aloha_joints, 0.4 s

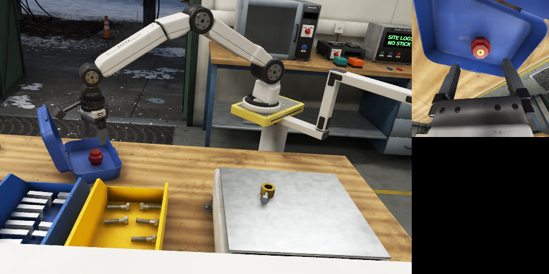R joints 21 55 66 0 59 -26, 657 -208 976, 0 0 -100, 9 -100 0, 68. Camera 1117 640 1441, -68 -60 -43, -69 72 8
[0.365, 0.962, 1.151, 0.005, 1.028, -0.457, 1.00]

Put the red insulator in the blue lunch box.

[0.365, 0.872, 1.128, 0.005, 1.143, -0.456, 1.00]
